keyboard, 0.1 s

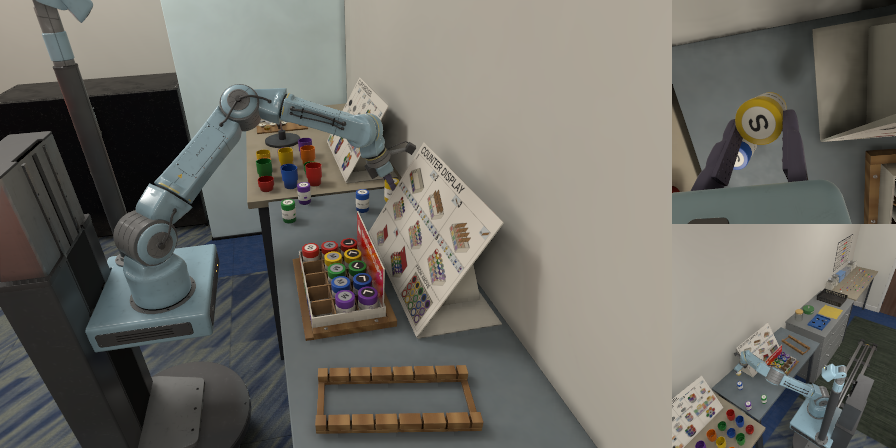R 140 571 1139, 42 90 9, 24 -1 -97, 41. Base. Camera 694, -2 52 85, 100 4 0

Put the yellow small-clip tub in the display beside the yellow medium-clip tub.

> a13 r18 s7 q1 x10
